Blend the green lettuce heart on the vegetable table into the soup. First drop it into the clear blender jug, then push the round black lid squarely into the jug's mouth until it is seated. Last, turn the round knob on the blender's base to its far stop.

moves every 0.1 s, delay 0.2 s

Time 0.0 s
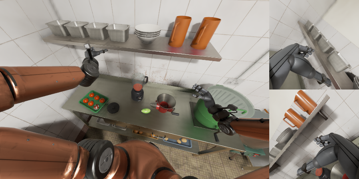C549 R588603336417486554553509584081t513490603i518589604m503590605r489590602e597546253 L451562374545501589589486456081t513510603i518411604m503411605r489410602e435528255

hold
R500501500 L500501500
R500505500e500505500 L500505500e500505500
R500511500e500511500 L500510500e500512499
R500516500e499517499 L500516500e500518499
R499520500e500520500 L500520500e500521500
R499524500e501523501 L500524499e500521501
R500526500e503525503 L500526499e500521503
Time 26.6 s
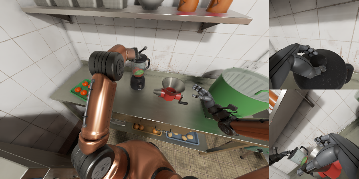C549 R588603337417486554553509584081t513490603i518589604m503590605r489590602e598546254 L508603431550573547555514418041t519482604i522430605m506426605r492464547e477550320

L501526502497500501500
hold
L502526502496499502500
L501526503496499502500
hold
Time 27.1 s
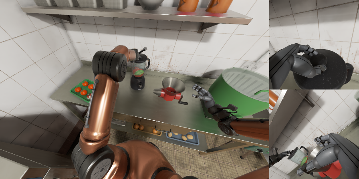C549 R588603337417486554553508584081t513490603i518589604m503590605r489590602e598546255 L508603432551572548555516418041t520481604i523429605m507426605r492464547e480550319

hold
L501526503
hold
Lt497478493m498518497
L501520503t497489498i498508500m499509500
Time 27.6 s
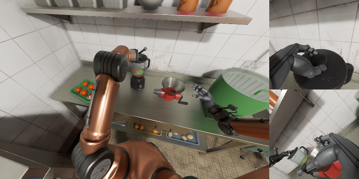C549 R588603337417485554553508584081t513490603i518589604m503590605r489590602e598546255 L508603432550572548555517418041t521481604i523429605m507426605r492464547e481550319

L501510502t500501500i500499500m500500501
L501504502t500503500i500498500m500498500
L501499501t500504500i500495500m500496500
L500496500t497513501i498492500m499494500r500501503
L500496500t494513501i498492500m499494500r500502505
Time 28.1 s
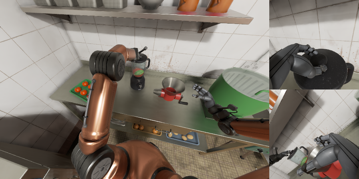C549 R588603336417486554553509584081t513490603i518589604m503590605r489590602e597546254 L508603431549573547555516418043t521482604i524429605m507424605r492464547e478549319

L499496500t494509501i497498500m499499500r500502505
Lt495503500i498503500m499505500r500501505
Lt497501500i498504500m499507500r500500504
L500500499t498500500i499503500r500500503
Lt498500500
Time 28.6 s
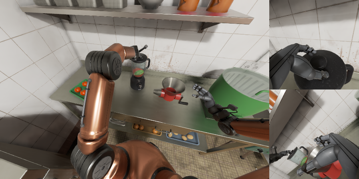C549 R588603336417486554553509584081t513490603i518589604m503590605r489590602e597546253 L508602431549574546555514418062t515496605i521422605m506420605r492466552e475549319

Lt497500500
L498493500501502503500m500501500
L496483499503504507500t498502500i500498500m500499500
L497479493505506511500t500504500i500497500m500498500
L501482485506508513500i500497500m500497500
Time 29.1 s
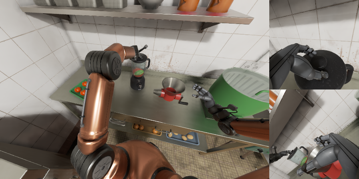C549 R588603336417486554553509584081t513490603i518589604m503590605r489590602e597546253 L508601430548575546554515417058t513495605i520425605m505424605r492466555e474549318

L506489477506508514500i500498500
L509498470506508515500
L511503466505508516500
L511504465506508516500
L512504465506509515500
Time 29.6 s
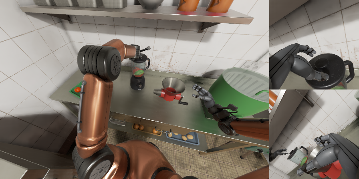C549 R588603336417486554553509584081t513490603i518589604m503590605r489590602e597546253 L509594421536580548537535414065t513499605i520422605m505421605r492466555e476540309

L512503465506509515500
L511505468506509515500
L511509471506509515500
L508515477506508516500
L507518482506508516500
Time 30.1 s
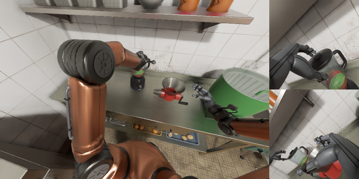C549 R588603336417486554553509584081t513490603i518589604m503590605r489590602e597546253 L515596403521583552511551415065t513499605i520422605m505421605r492466555e473533300

L505523486506508515500
L504527490506508515500
L502531495505508515500
L501534499505509515500
L501536501506509515500
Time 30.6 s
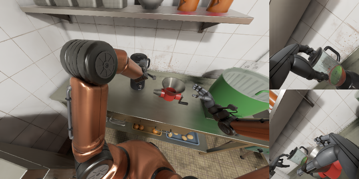C549 R588603336417486554553509584081t513490603i518589604m503590605r489590602e597546253 L518607394505580560481560422065t513499605i520422605m505421605r492466555e475534300

L500536501506508515500
L500536501506508515500
L500537501506508515500
L500537501506508515500
L500537501506509515500
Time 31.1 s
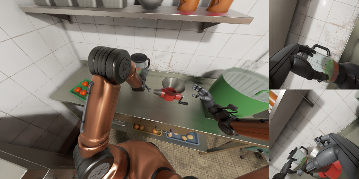C549 R588603336417486554553509584081t513490603i518589604m503590605r489590602e597546253 L518626394494573568453558434065t513499605i520422605m505421605r492466555e484543309

L500537502506509515500
L499537502506508515500
L500536501506508515500
L500536501506508515500
L500536501506508515500
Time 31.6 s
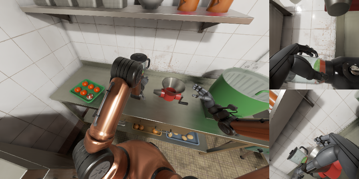C549 R588603336417486554553509584081t513490603i518589604m503590605r489590602e597546253 L517646395486562577428547449065t513499605i520422605m505421605r492466555e495558319

L499535501506508515500
L499531501505507513500
L500525500504506510500
L500516500503504506500
hold
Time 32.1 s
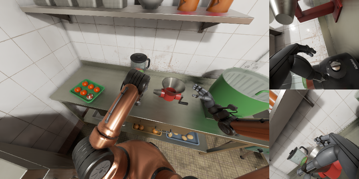C549 R588603336417486554553509584081t513490603i518589604m503590605r489590602e597546253 L517664396483549586411530465065t513499605i520422605m505421605r492466555e503575324

L499501500
hold
Lt500501500i500501500m500501500
L498502506500499500500t500490500i500512500m500512500
L495507517
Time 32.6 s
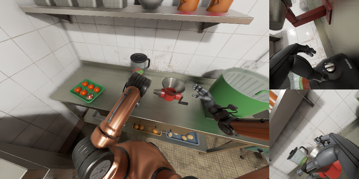C549 R588603336417486554553509584081t513490603i518589604m503590605r489590602e597546253 L517668397484546587408526469065t513499605i520422605m505421605r492466555e505579325

L493510522500499500500i500504500m500505500
L494510521500499500500t500498500i500503500m500503500
L495508517t500498500
L496507514t500501500i500501500m500501500
L497505512t500492499i500504500m500505499r500500499
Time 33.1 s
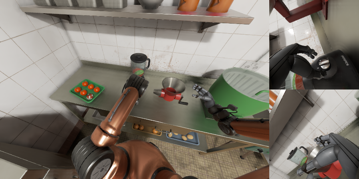C549 R588603336417486554553509584081t513490603i518589604m503590605r489590602e597546253 L515672404482546587409526468047t513490605i520431606m505431606r492466555e503585328

L497506511t500501500i500501500m500501500r500500501
L498504508t500491499i500505499m500505499r500500499
Lt500501500i500499500m500498500r500500501
Li500498500
hold
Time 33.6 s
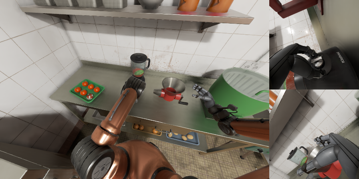C549 R588603336417486554553509584081t513490603i518589604m503590605r489590602e597546253 L513675411482546587409526468039t513487605i520435605m505435605r492466555e500590330

Lt500499500i500501500m500501500
Lt500495500i500505500m500505500
hold
Lt500495500i500505500m500505500
Lt500495500i499500500m500500501
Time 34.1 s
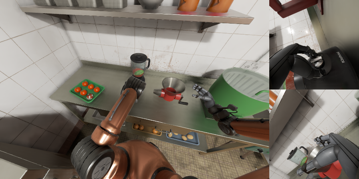C549 R588603336417486554553509584081t513490603i518589604m503590605r489590602e597546253 L513675411482546587409526468037t513485605i520436605m505435605r492466556e500590330

L499500500i500499500m500499500
Lt500496500
Lt500495500
hold
Lt500494498i499505499m500504499
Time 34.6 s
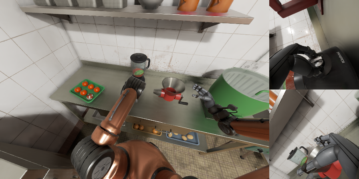C549 R588603336417486554553509584081t513490603i518589604m503590605r489590602e597546253 L513675411482546587409526468030t513479605i520436606m505437605r492466556e500590330

Lt501483494i499511498m500510497r500500498
Lt503473488i498516496m499515495
Lt503472488i498516496m499515495r500500497
Lt503472488i498516496
Lr500500498
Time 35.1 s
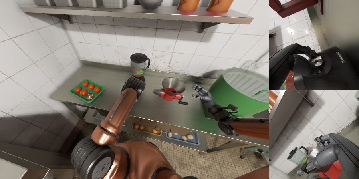C549 R588603336417486554553509584081t513490603i518589604m503590605r489590602e597546253 L513675411482546587409526468026t513476604i520438605m505438605r492466554e500590330

Lr500500498
Lr500500498
hold
L500499500500499505500r500500498
L501499500501499513500
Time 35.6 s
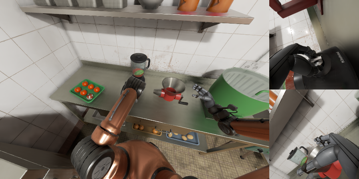C549 R588603336417486554553509584081t513490603i518589604m503590605r489590602e597546253 L513676411482546587409526468025t512476604i520438605m505438605r492466551e500590330

L501500500501500519500
L501500500501500520500r500499498
L501500499502501520500
L501500499502501519500
L501501499501501519500e521505486
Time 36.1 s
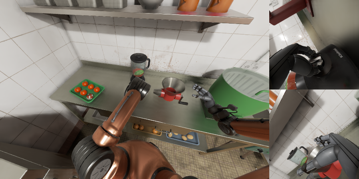C549 R588603336417486554553509584081t513490603i518589604m503590605r489590602e597546253 L513675411472539588405504468025t513476604i520438605m504438605r492466549e506589327

L500501499501502520500r500499499
L500501499502503520500
L500501499502503519500
L500501499501503519500
L499501500501503519500
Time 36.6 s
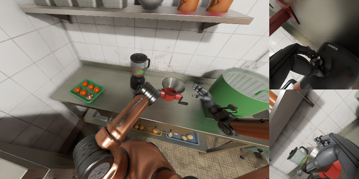C549 R588603336417486554553509584081t513490603i518589604m503590605r489590602e597546253 L513675411464524590409470472025t512475604i520438605m504438605r492465547e516591320

L499501499501504519500
L499501499501505519500
L499501500501505519500
L499501499501505519500
L499501499500506519500
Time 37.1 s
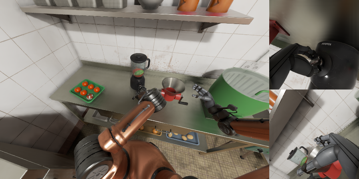C549 R588603336417486554553509584081t513490603i518589604m503590605r489590602e597546253 L513675411465510593423440477024t512475604i520438605m504439605r492464547e523596314

L498501500500506519500
L498500500499506519500
L498500500499507518500
L498500500499507518500
L498500500499507518500
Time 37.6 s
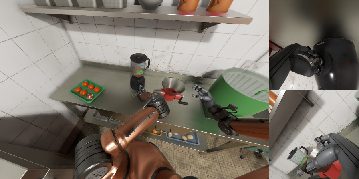C549 R588603336417486554553509584081t513490603i518589604m503590605r489590602e597546253 L514675411474499597447417485024t512475604i520439605m504439605r492464547e528601309

L498500500498508518500
L498500500497508518500
L498499500497508518500
L498499500497508518500
L498499500496508518500
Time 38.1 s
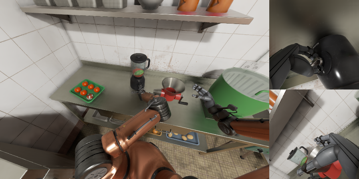C549 R588603336417486554553509584081t513490603i518589604m503590605r489590602e597546253 L514675411489497599476403495024t512476604i520439605m504439605r492464547e530603307

L498499500496508517500t505472488m501514495r500499500
L498499501495508517500
L498498501495508517500
L498498501495508517500
L498498501494508517500
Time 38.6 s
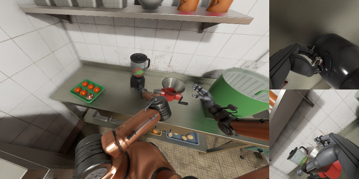C549 R588603336417486554553509584081t513490603i518589604m503590605r489590602e597546253 L514675411502503600505400503024t512476604i520439605m505439605r492464547e529600307

L498498501495506512500
L499498501498503505500
hold
hold
hold
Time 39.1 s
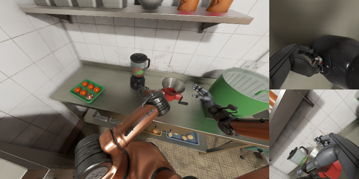C549 R588603336417486554553509584081t513490603i518589604m503590605r489590602e597546253 L514675411512515598533406510024t513476604i520439605m505439605r492463547e527595310

L499500500500500500500
hold
hold
L499499500
Lt502478491i499512497m500510496
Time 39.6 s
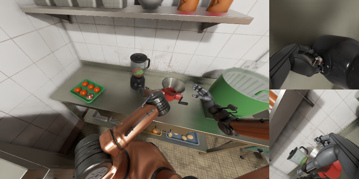C549 R588603336417486554553509584081t513490603i518589604m503590605r489590602e597546253 L514675411512515598533406510024t514476604i520439605m505440605r492463547e527596310

Lt500492498i499504499m500504499
Lt500501500i500499500m500499500
L498499501t500503500i500497500m500497500
L499499501t500505500i500495500m500495500
Lt500520499i500483500m500483499r500501504
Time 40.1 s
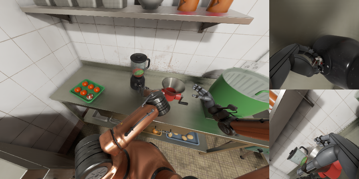C549 R588603336417486554553509584081t513490603i518589604m503590605r489590602e597546253 L514675411512515598534406510027t513477604i520438605m505439606r492463547e527595310

Lt500531499i500475500m500472499r500503505
Lt500527498m500478499r500502505
Lt500516498i500490499m500488500r500501504
Lm500498500r500500504
hold
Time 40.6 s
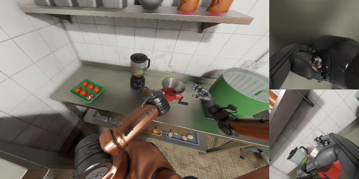C549 R588603336417486554553509584081t513490603i518589604m503590605r489590602e597546253 L514674412512515598533406510080t513505604i520413605m505413605r492466551e526595310

hold
hold
hold
hold
hold
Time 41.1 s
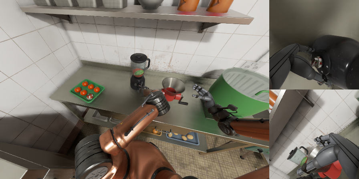C549 R588603336417486554553509584081t513490603i518589604m503590605r489590602e597546253 L514675411512515598533406510081t513511603i520411604m505410605r492466555e526595310

L500499499
hold
L500499497
L500499492
L500498485
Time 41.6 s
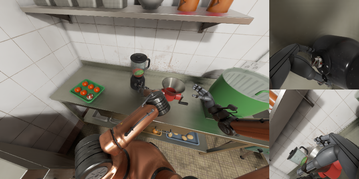C549 R588603336417486554553509584081t513490603i518589604m503590605r489590602e597546253 L514674411512515598533406510081t513511603i520411604m505410605r492466555e527595310

L499496480
L498494476
L498491472
L497489471
L497489473
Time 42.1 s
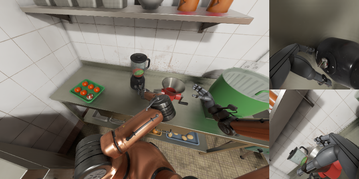C549 R588603336417486554553509584081t513490603i518589604m503590605r489590602e597546253 L514673403512515598533406510081t513511603i520411604m505410605r492466555e532594302

L498491478
L499495487
L499498496500500500500
hold
hold
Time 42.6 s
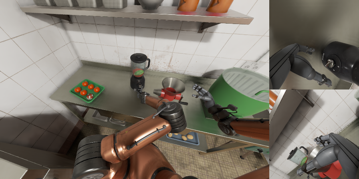C549 R588603336417486554553509584081t513490603i518589604m503590605r489590602e597546253 L513668391512514598533406510081t513511603i520411604m505410605r492466555e537590291

hold
hold
hold
hold
hold
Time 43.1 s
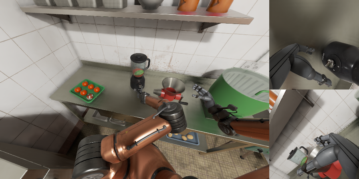C549 R588603336417486554553509584081t513490603i518589604m503590605r489590602e597546253 L513668391512514598533406510081t513511603i520411604m505410605r492466555e537590291

hold
hold
hold
hold
hold
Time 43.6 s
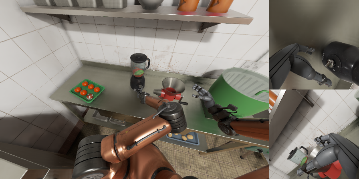C549 R588603336417486554553509584081t513490603i518589604m503590605r489590602e597546253 L513668391512514598533406510081t513511603i520411604m505410605r492466555e537590291

hold
hold
hold
hold
hold
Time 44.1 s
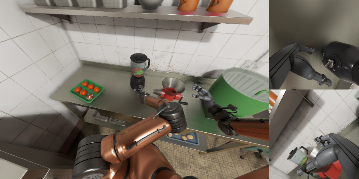C549 R588603336417486554553509584081t513490603i518589604m503590605r489590602e597546253 L513668391512514598533406510081t513511603i520411604m505410605r492466555e537590291

hold
hold
hold
hold
hold
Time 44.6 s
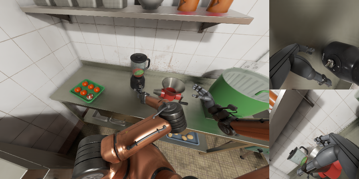C549 R588603336417486554553509584081t513490603i518589604m503590605r489590602e597546253 L513668391512514598533406510081t513511603i520411604m505410605r492466555e537590291

hold
hold
hold
hold
hold
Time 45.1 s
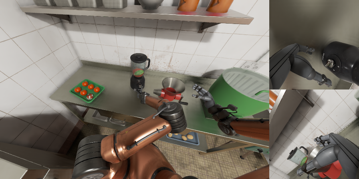C549 R588603336417486554553509584081t513490603i518589604m503590605r489590602e597546253 L513668391512514598533406510081t513511603i520411604m505410605r492466555e537590291

hold
hold
hold
hold
hold
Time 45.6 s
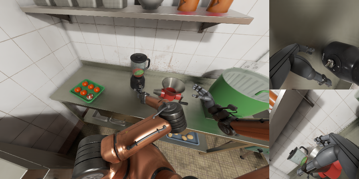C549 R588603336417486554553509584081t513490603i518589604m503590605r489590602e597546253 L513668391512514598533406510081t513511603i520411604m505410605r492466555e537590291

hold
hold
hold
hold
hold
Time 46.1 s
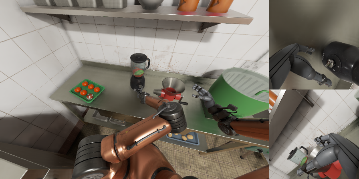C549 R588603336417486554553509584081t513490603i518589604m503590605r489590602e597546253 L513668391512514598533406510081t513511603i520411604m505410605r492466555e537590291

hold
hold
hold
hold
hold
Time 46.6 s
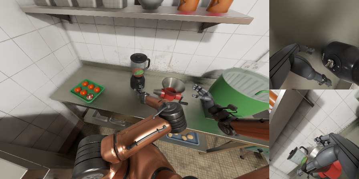C549 R588603336417486554553509584081t513490603i518589604m503590605r489590602e597546253 L513668391512514598533406510081t513511603i520411604m505410605r492466555e537590291

done
